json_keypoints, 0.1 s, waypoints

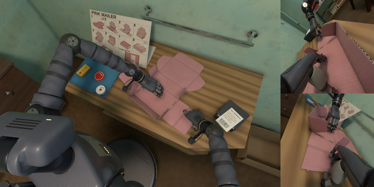R 501 -220 0, 5 8 -100, 40 91 10, 32, tips 15 14 107, 16 78 107, 6 44 74, -10 40 66, -21 39 60. L 522 62 14, 16 -1 -99, -11 99 -2, 96, tips 15 13 122, 21 -106 124, 3 -106 125, -13 -107 122, -28 -104 102. Base. Camera 203 -247 945, 26 35 -90, 62 -78 -12
{"right": {"points": [495.1, -230.5, 119.0, 490.5, -244.1, -2.9, 511.0, -196.8, 2.1], "thumb": [14.7, 14.2, 107.3], "index": [16.0, 78.3, 107.2], "middle": [6.2, 43.6, 74.2], "ring": [-10.1, 40.3, 65.9], "little": [-21.4, 38.9, 59.6]}, "left": {"points": [502.9, 62.5, 132.9, 515.5, 119.5, 13.0, 528.3, 4.3, 15.7], "thumb": [15.0, 13.0, 121.6], "index": [21.0, -106.4, 123.7], "middle": [3.3, -106.2, 125.5], "ring": [-12.8, -106.8, 121.8], "little": [-28.2, -104.3, 102.2]}, "base": [0.0, 0.0, 0.000]}

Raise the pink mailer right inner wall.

{"right": {"points": [494.3, -234.5, 114.2, 493.1, -235.9, -8.4, 512.4, -191.2, 1.0], "thumb": [16.3, 16.0, 106.9], "index": [16.0, 78.2, 108.1], "middle": [6.0, 43.7, 74.2], "ring": [-10.2, 40.2, 65.9], "little": [-20.9, 39.2, 59.1]}, "left": {"points": [504.2, 65.3, 116.8, 515.7, 118.8, -3.1, 526.4, 9.9, -0.8], "thumb": [13.9, 6.8, 122.7], "index": [21.0, -106.4, 123.5], "middle": [6.0, -102.7, 126.7], "ring": [-12.5, -106.2, 121.6], "little": [-28.0, -103.7, 102.6]}}
